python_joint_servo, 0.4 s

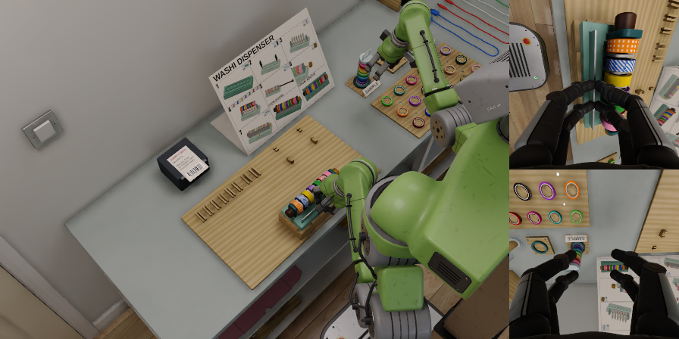R joints 26 -2 57 65 56 -133 -65, 542 -386 212, 28 0 -96, -1 100 0, 50, tips 19 -33 147, 18 33 147, -18 33 147, -18 -34 147. L joints -39 -45 60 90 132 107 4, 375 31 106, 36 0 -93, 93 1 36, 0, tips 18 6 147, 18 -6 147, -18 -6 147, -18 7 147. Torso joints 781. Base. Camera -85 640 1462, 42 -33 -84, -68 -74 -5
right.servo_j([0.447, -0.038, 1.002, 1.126, 0.979, -2.320, -1.127])
right.gripper.move(0.050)
right.move_thumb(0.019, -0.033, 0.147)
right.move_index(0.018, 0.033, 0.147)
right.move_middle(-0.018, 0.033, 0.147)
right.move_ring(-0.018, -0.034, 0.147)
left.servo_j([-0.686, -0.782, 1.041, 1.577, 2.310, 1.874, 0.070])
left.gripper.move(0.000)
left.move_thumb(0.018, 0.006, 0.147)
left.move_index(0.018, -0.006, 0.147)
left.move_middle(-0.018, -0.006, 0.147)
left.move_ring(-0.018, 0.007, 0.147)
torso.move(0.781)
base.move(0.000, 0.000, 0.000)

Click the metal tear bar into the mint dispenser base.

right.servo_j([0.445, -0.031, 0.999, 1.121, 0.977, -2.318, -1.128])
left.servo_j([-0.679, -0.765, 1.019, 1.561, 2.328, 1.848, 0.080])
left.move_thumb(0.018, 0.002, 0.144)
left.move_index(0.018, 0.002, 0.143)
left.move_middle(-0.018, 0.002, 0.142)
left.move_ring(-0.018, 0.001, 0.143)
